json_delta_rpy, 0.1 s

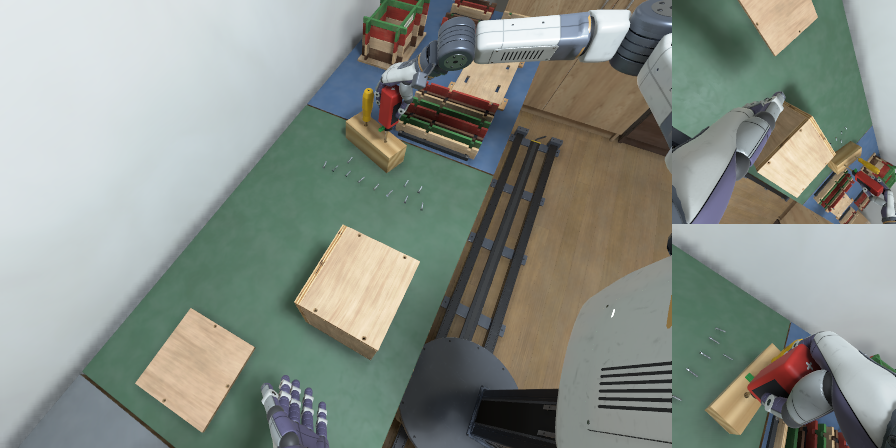R 582 -451 192, 1 1 -100, 99 -12 1, 34, tips 24 24 124, 21 75 125, 4 71 125, -12 67 121, -28 69 109. L 432 169 289, 19 -97 -15, -36 -21 91, 29, tips 55 -104 75, 27 -141 100, 5 -153 102, -18 -145 98, -40 -123 85. Base. Camera 376 175 773, 26 -40 -88, -87 -49 -3

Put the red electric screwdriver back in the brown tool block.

{"right": {"position": {"x": 0.0, "y": -0.2, "z": -6.9}, "grip": 0.21}, "left": {"grip": 0.29}}
